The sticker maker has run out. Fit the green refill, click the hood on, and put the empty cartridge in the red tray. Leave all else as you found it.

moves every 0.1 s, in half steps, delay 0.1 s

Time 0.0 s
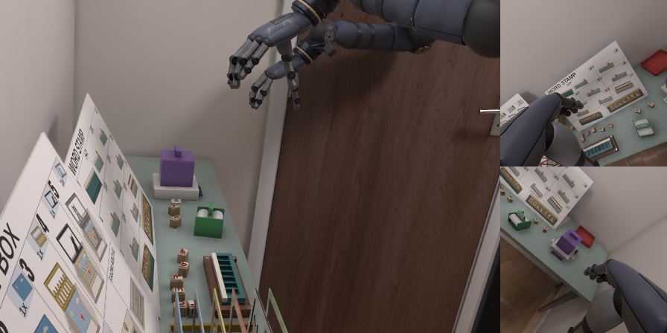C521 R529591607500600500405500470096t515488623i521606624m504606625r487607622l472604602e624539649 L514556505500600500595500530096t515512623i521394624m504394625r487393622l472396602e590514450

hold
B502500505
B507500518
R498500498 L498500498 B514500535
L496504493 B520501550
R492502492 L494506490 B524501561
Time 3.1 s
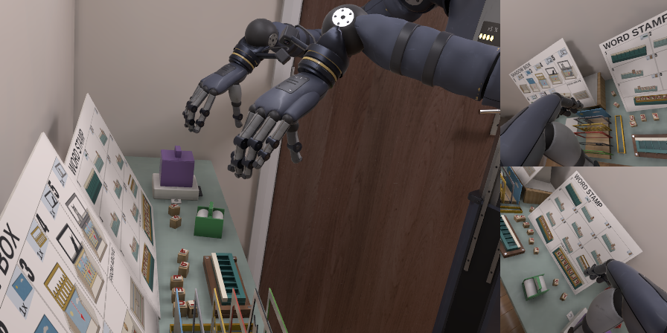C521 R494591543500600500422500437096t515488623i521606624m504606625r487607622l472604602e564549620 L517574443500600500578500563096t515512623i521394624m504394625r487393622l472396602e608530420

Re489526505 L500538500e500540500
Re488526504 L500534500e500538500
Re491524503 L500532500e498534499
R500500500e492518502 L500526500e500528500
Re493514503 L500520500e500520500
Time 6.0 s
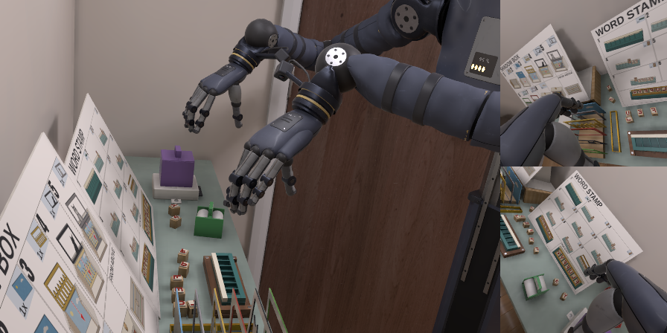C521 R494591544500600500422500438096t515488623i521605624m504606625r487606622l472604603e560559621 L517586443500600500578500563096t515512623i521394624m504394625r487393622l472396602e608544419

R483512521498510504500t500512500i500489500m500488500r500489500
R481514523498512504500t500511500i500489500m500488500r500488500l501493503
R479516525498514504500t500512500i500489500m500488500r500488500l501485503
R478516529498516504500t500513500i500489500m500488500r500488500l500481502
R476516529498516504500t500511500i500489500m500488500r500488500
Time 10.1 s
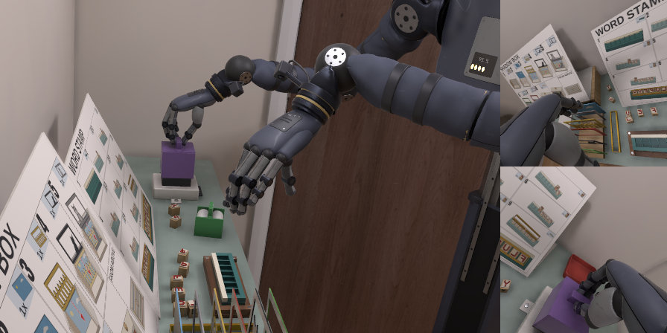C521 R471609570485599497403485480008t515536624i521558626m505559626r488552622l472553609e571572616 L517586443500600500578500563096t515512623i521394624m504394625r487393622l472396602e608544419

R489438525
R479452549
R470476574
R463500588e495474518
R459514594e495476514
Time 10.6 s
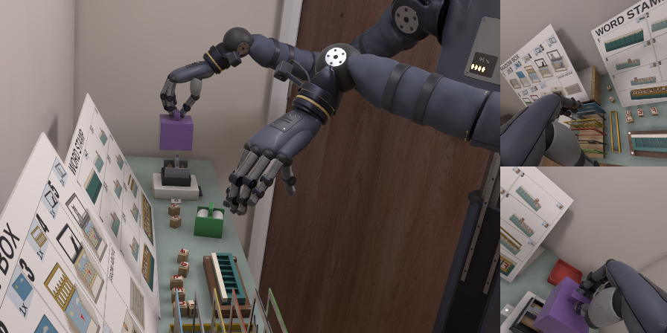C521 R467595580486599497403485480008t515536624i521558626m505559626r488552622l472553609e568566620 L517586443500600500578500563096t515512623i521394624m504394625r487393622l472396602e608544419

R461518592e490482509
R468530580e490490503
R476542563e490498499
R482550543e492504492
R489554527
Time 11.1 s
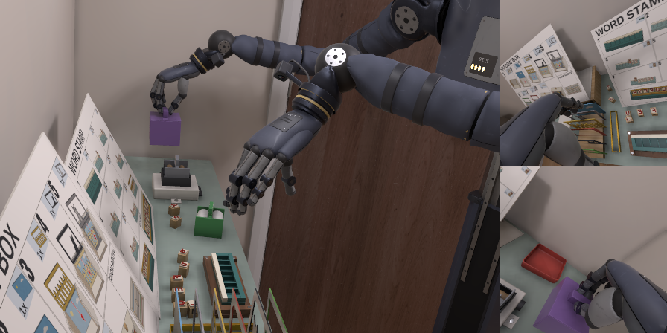C521 R457602602486599497403486480008t515536624i521558626m505559626r488552622l472553609e566562622 L517586443500600500578500563096t515512623i521394624m504394625r487393622l472396602e608544419

R495552514t505534483m500488494
R498550506
R500544502
R502542500
R502540498
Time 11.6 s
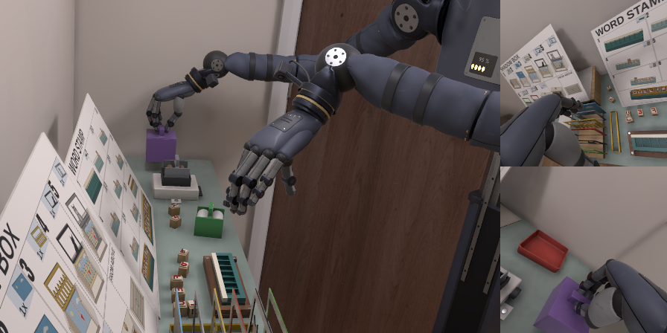C521 R455616606486599497403485480008t515536624i521558626m504559625r488552622l472553609e564565619 L517586443500600500578500563096t515512623i521394624m504394625r487393622l472396602e608544419

R500534500
R500520500
hold
hold
hold
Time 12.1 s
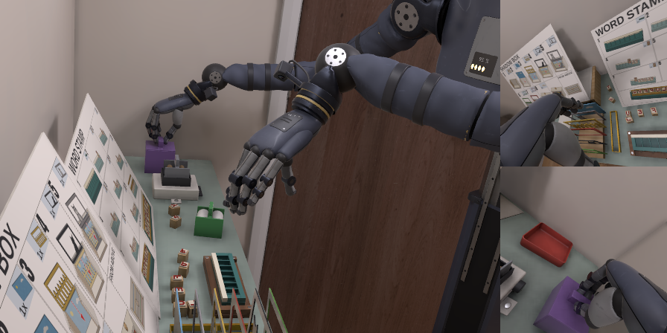C521 R455624606486599497403485480008t515536624i521558626m504559625r488552622l472553609e564567617 L517586443500600500578500563096t515512623i521394624m504394625r487393622l472396602e608544419

hold
Rt502518493i500487495m500494497
R500498500t501500500i500499500m500499500
Rt500499500i500502500m500501500r500502500l500502500
Rt500498500i499503500m500503500r500503500l500503500
Rt500498499i499504499m500504499r500505500l500505500
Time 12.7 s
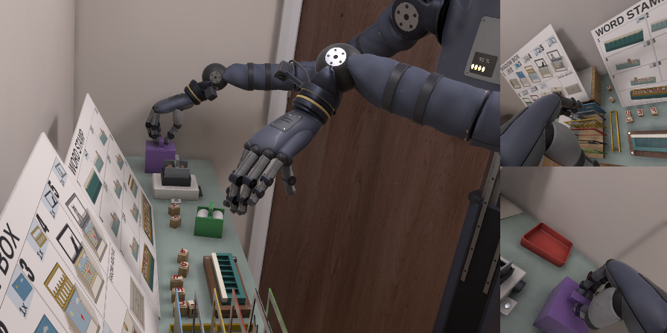C521 R455624606486599497403485480012t515533624i521560626m504560626r488553622l472554609e564567617 L517586443500600500578500563096t515512623i521394624m504394625r487393622l472396602e608544419

R500494500t500493500i500508500m500508500r500511500l500508500
R500478500t500493500i500507499m500506500r500508499l500510500
R502460496r500509500l500511500
R511454479r500506500l500508500
R520458457i501500500
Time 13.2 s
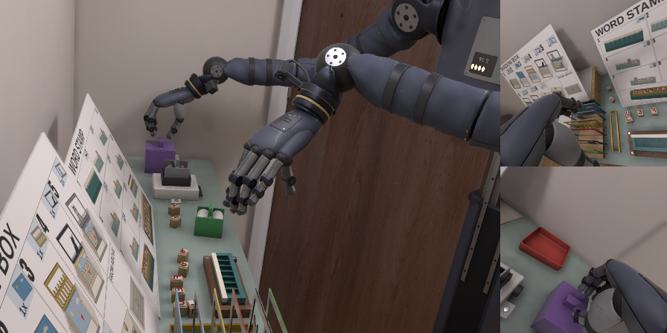C521 R455618605485599497403485480027t515526624i520568625m504568625r488565621l472568609e564566618 L517586443500600500578500563096t515512623i521394624m504394625r487393622l472396602e608544419

R528476434r500502500
R533492418t500500501
R537502412
R535502414
R533500418
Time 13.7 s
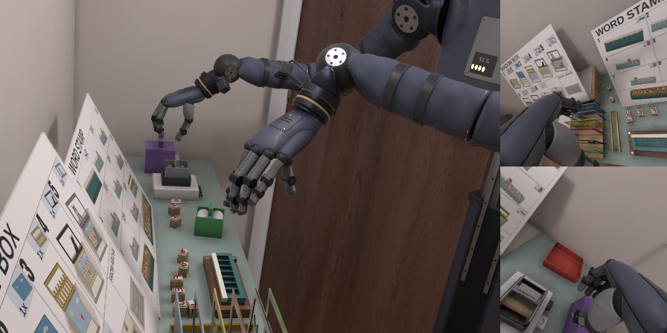C521 R464614586485599497403485481027t515526625i521568625m504568625r488568622l472570609e570570618 L517586443500600500578500563096t515512623i521394624m504394625r487393622l472396602e608544419

R532500426
R525500443
R518500461
R509500479
hold
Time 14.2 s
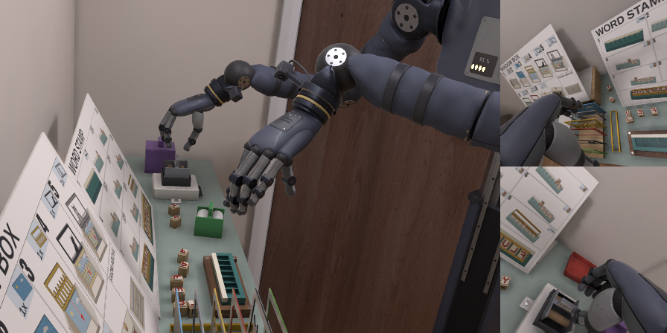C521 R471614570485599497403485480027t515526625i521568625m504568625r488568622l472570609e573576612 L517586443500600500578500563096t515512623i521394624m504394625r487393622l472396602e608544419

hold
hold
R502522500t500505500i500496500m500496500r500496500l500496500
R502544500500502500500t500506500m500495500r500495500l500495500
R502546498t500506500i500495500m500495500r500495500l500495500
R500532500t500506500i500495500m500495500r500495500l500495500
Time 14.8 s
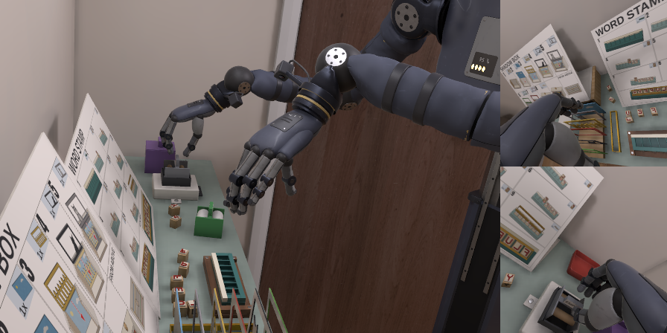C521 R471619570486599497403486481020t515529625i521565625m504565625r488565622l472567609e574578611 L517586443500600500578500563096t515512623i521394624m504394625r487393622l472396602e608544419

R502518500t500505500i500495500m500495500r500495500l500495500
Rt500505500i500495500m500495500r500495500l501495500
Rt500506500i500495500m500495500r500495500l501495500
R500498500t500506500i500495500m500494500r500495500l500495500
Rt500502499i500498500m500499499r500494500l500495500
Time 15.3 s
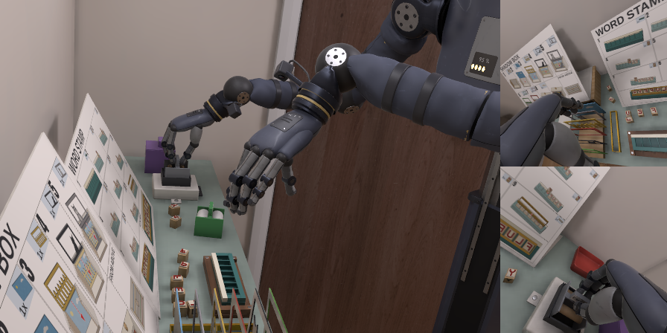C521 R471623570486599497403485481006t515537625i521558626m504558626r487557622l473559609e575580609 L517586443500600500578500563096t515512623i521394624m504394625r487393622l472396602e608544419

Rt501508497i499497498m501498498l500496500
R500498500t501514494i499494497m501496497
R500480500t502518494i499492497m500495498
R500460500t501516494
R502448502
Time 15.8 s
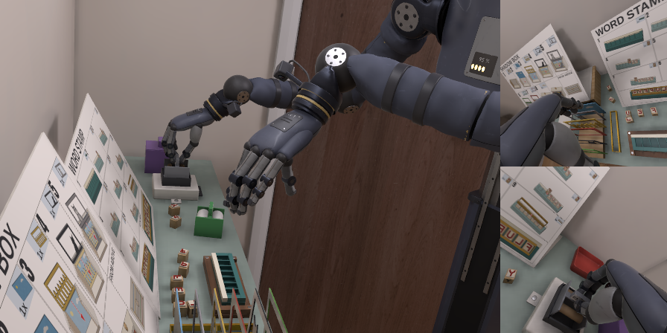C521 R471621570486599497403485481003t515539624i521558625m504558625r487551622l472554609e574579610 L517586443500600500578500563096t515512623i521394624m504394625r487393622l472396602e608544419

R505450510t501514494i500491496m501494497
R510466541
R520488573
R525504591
R527514597
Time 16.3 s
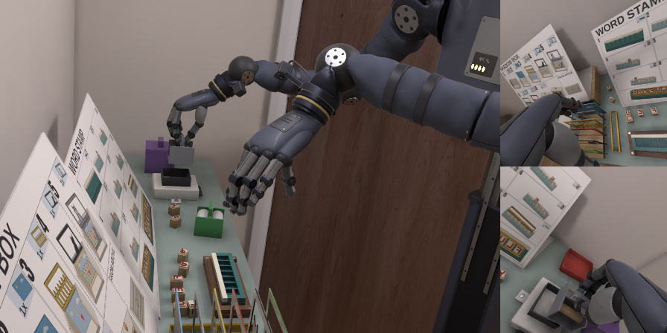C521 R473612578486599497403485481003t515539624i522557625m504557625r487551622l472554609e577574616 L517586443500600500578500563096t515512623i521394624m504394625r487393622l472396602e608544419

R528518597
R527524591
R520534571
R513546549
R508550528
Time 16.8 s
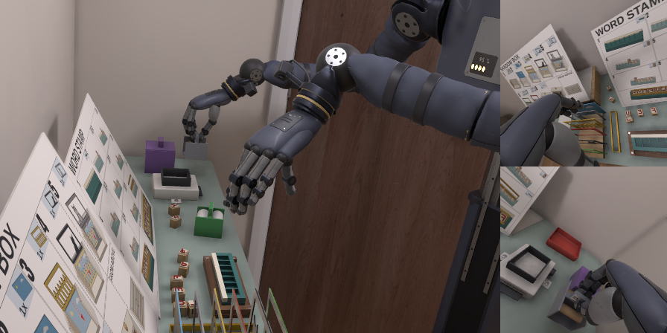C521 R480618602486599497403485481003t515539624i522557625m504557625r487551622l472554609e588568624 L517586443500600500578500563096t515512623i521394624m504394625r487393622l472396602e608544419

R505548510
R500542500
R500534500
R500520500
hold
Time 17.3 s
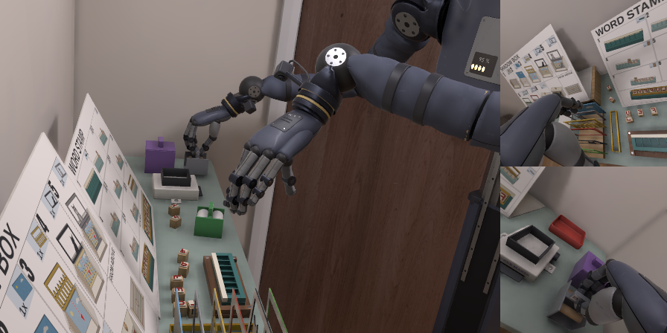C521 R481630606486599497403485481003t515539624i522557625m504557625r487551622l472554609e588570622 L517586443500600500578500563096t515512623i521394624m504394625r487393622l472396602e608544419

hold
hold
R502498500t501508498i499496499m500497499
Rt500501500i500500501m500499500
R500498500t500499500i500501500m500502500r500502500l500502500
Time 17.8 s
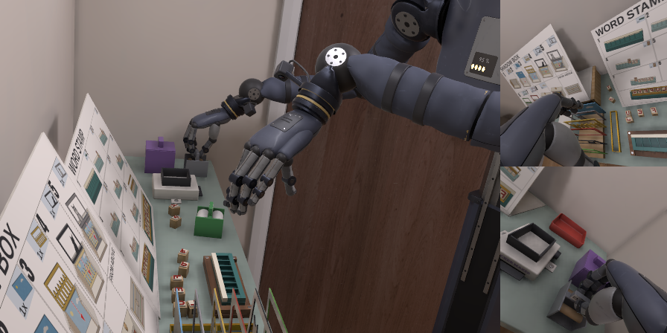C521 R481631606486599497403485481003t515539624i522557625m504557625r487551622l472554609e588571622 L517586443500600500578500563096t515512623i521394624m504394625r487393622l472396602e608544419

Rt500498500i500502500m500503500r500503500l500503500
Rt500497499i500504499m500504499r500505500l500505500
R500494500t500491500i500508500m500507500r500511500l500509500
R500474500t500491500l498512500
R502452494i500504500r500509500l500508500
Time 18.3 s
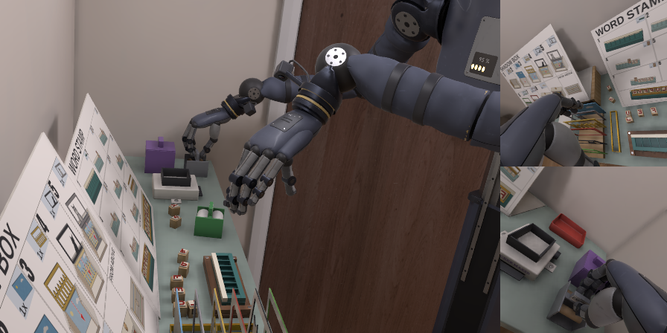C521 R481630606486599497403485481014t515534624i522563625m504563625r487558622l472560609e588571622 L517586443500600500578500563096t515512623i521394624m504394625r487393622l472396602e608544419

R508452463r500505500l501505500
R514466431500504500500m500501500
R517482407500506500500
R516494395500506500500r500501500l500501500
R518502391500506500500
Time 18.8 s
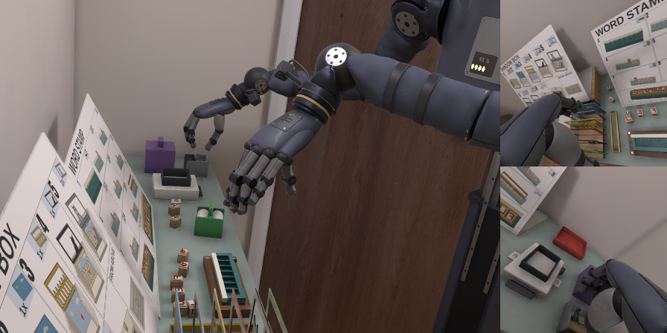C521 R483620593485599498402485484024t515527624i522566625m504567625r487567622l473569609e591574619 L517586443500600500578500563096t515512623i521394624m504394625r487393622l472396602e608544419

R518502391500508500500
R520502391500508500500
R520500391500506500500
R520500391500506500500
R518502391500506500500
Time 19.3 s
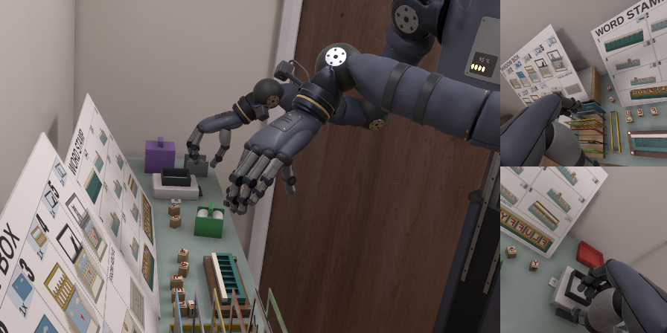C521 R489621564485599499402485490024t515527624i522566625m504567625r487568622l473569609e591588602 L517586443500600500578500563096t515512623i521394624m504394625r487393622l472396602e608544419

R518502393500506500500
R520502393500506500500
R520502395500506500500e492526422
R517500403498506500500e483516443
R514500423e476506467
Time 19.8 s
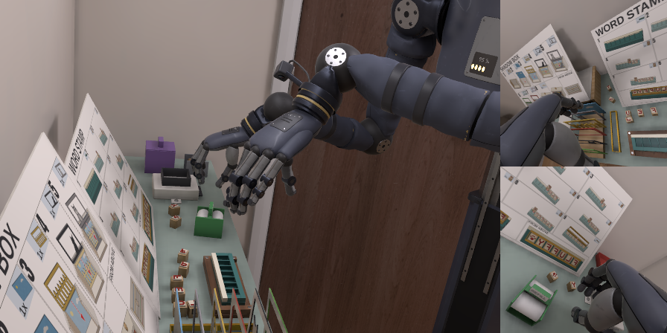C521 R494621535485599500401485496024t515527624i522566625m504567625r487568622l473569609e590598580 L517586443500600500578500563096t515512623i521394624m504394625r487393622l472396602e608544419

R509502447500502498500e483502477
R505502474e491502484
hold
hold
hold
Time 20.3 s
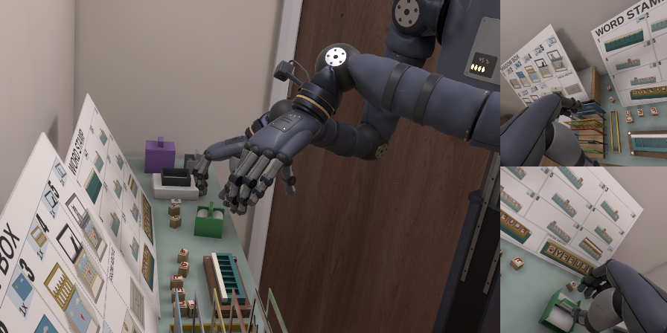C521 R496621522485599500401485499024t515527624i522566625m504567625r487568622l473569609e587599574 L517586443500600500578500563096t515512623i521394624m504394625r487393622l472396602e608544419

hold
R500522500t500504500i499497500m500495500r500496500l500496500
R500542498r500495500l500495500
R500544498t500504500i500496500m500495500r500495500l500495500e503498512
R500532500t500504500i500496500m500495499r500495500l500495500e497496514
R500518502i500496500m500495500r500495500l500495500e498498508
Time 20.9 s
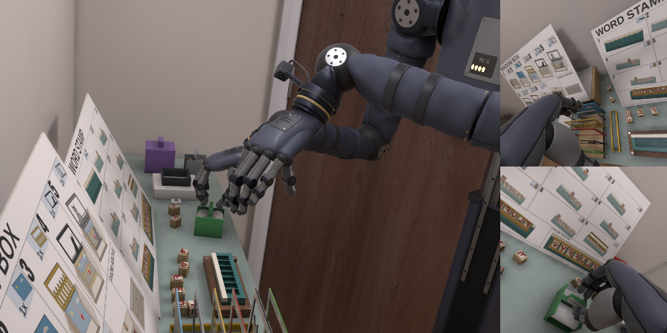C521 R496628522485599500401485498017t515531624i521563625m504562626r487563622l473565609e588599575 L517586443500600500578500563096t515512623i521394624m504394625r487393622l472396602e608544419

R500506500t500504500i500496500m500495500r500495500l500495500e500500502
Rt500504500i500496500m500495500r500495500l500495500
Rt499504500i500496500m500495500r500495500l500495500
Rt499499500i500496500m500499500r500494500l500495500
Ri500496500m500500499
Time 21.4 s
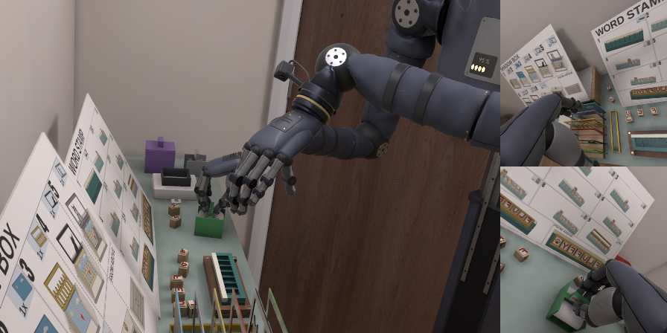C521 R496630522485599500401485498006t515535625i521557625m504556626r487555622l472557609e588598576 L517586443500600500578500563096t515512623i521394624m504394625r487393622l472396602e608544419

Rt500504499i500499500m500498499r500497500l500497500
Rt501511497i500498499m500496499
R500496500t502517494i500495497m500495498
R500474500t502517494i499493497m500494497
R498450502t501515495i499492497
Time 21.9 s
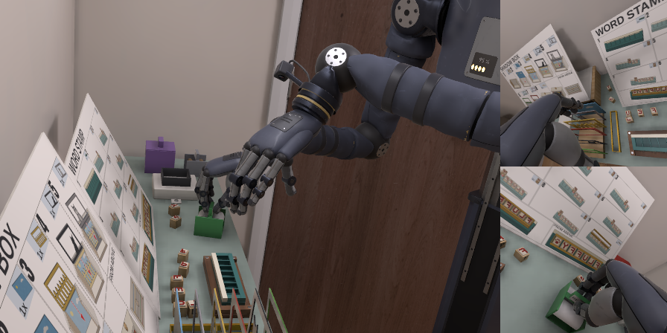C521 R496630522486599500401486498004t515537624i521556625m504555626r487550622l472552609e587598576 L517586443500600500578500563096t515512623i521394624m504394625r487393622l472396602e608544419

R493434514
R486432531500498500500i500491497
R473448556500494500500
R458470578500490500500
R453486593500490500500e478468577
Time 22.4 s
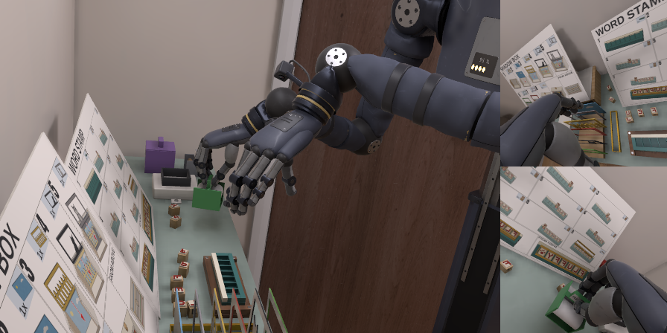C521 R493616529485599500401485497003t515538624i521556625m504555625r487550622l472552609e582597580 L517586443500600500578500563096t515512623i521394624m504394625r487393622l472396602e608544419

R451494597500490500500
R451496597500490500500
R451494595500490500500
R453496593500490502500
R457496587500490502500
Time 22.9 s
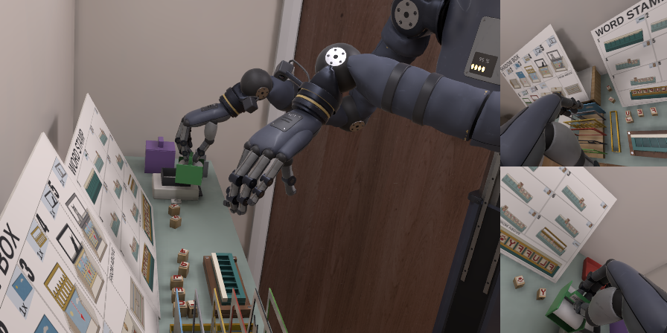C521 R479613554486599498402486487003t515538624i521556625m504555625r487550622l472552609e577587600 L517586443500600500578500563096t515512623i521394624m504394625r487393622l472396602e608544419

R466496568500492500500
R477496547500496500500
R489498525
hold
hold
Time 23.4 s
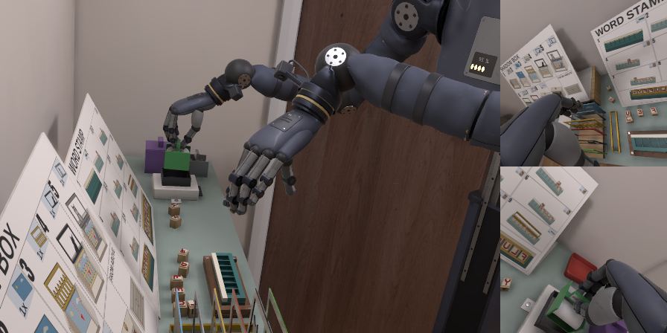C521 R471613570486599497403485481003t515538624i521556625m504555625r487550622l472552609e574580609 L517586443500600500578500563096t515512623i521394624m504394625r487393622l472396602e608544419

hold
R500508500502488498500
R500514500502478496500
R500516500502484498500
R502518500
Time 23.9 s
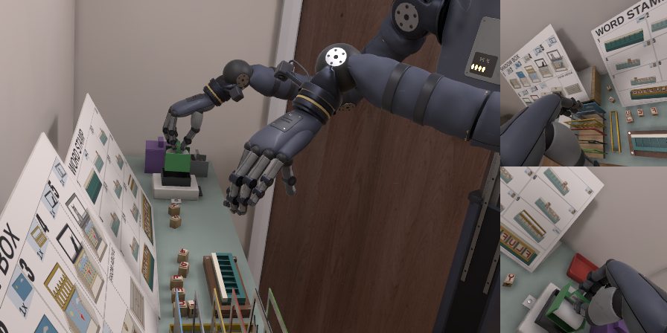C521 R471614570487599497405487473003t515538624i521556625m504555625r487550622l472552609e573578611 L517586443500600500578500563096t515512623i521394624m504394625r487393622l472396602e608544419

R502518498t500514496m501493497
R502520500
R500520500
R500522500
R500518500
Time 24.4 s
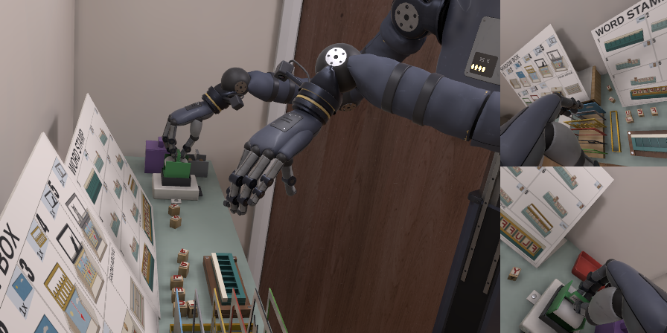C521 R471620570487599497405487471003t515537625i521556625m504555626r487550622l472552609e573578611 L517586443500600500578500563096t515512623i521394624m504394625r487393622l472396602e608544419

R500514500
R502508500
R502502500
hold
hold
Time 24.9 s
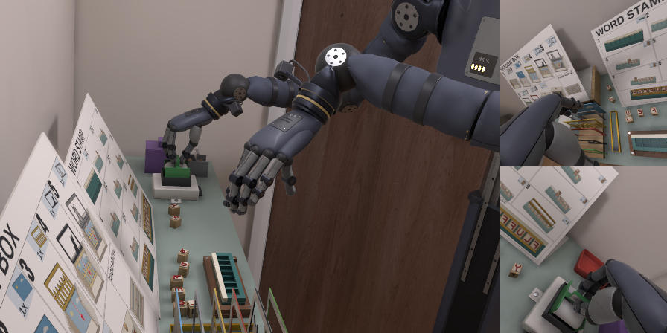C521 R471623570487599497405487471003t515537625i521556625m504555626r487550622l472552609e574579610 L517586443500600500578500563096t515512623i521394624m504394625r487393622l472396602e608544419

R500500500500500498500t500507497i499496498m500496498
R500498500t500499500i500499500m500499500
Rt500499500i500501500m500502500r500502500l500502500
Rt500498500i500503500m500503500r500503500l500503500
Rt500497500i500504500m500504500r500505500l500505500
